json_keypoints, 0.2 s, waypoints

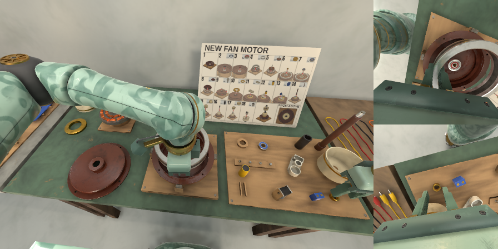R 333 -424 41, 1 0 -100, 0 100 0, 35. L 343 41 98, 2 1 -100, 100 9 2, 13. Base. Head 6 50. Camera 163 7 495, 64 6 -77, 10 -100 0
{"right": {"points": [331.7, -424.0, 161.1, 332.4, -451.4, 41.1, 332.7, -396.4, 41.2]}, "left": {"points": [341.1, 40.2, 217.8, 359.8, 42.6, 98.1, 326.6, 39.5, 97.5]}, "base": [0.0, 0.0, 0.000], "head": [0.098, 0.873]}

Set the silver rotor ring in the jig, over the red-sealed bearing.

{"right": {"points": [331.4, -423.9, 161.4, 332.2, -451.2, 41.4, 332.5, -396.2, 41.4]}, "left": {"points": [330.5, 37.3, 221.0, 345.1, 38.7, 101.5, 324.8, 37.0, 100.7]}, "base": [0.1, 0.1, 0.000], "head": [0.100, 0.874]}
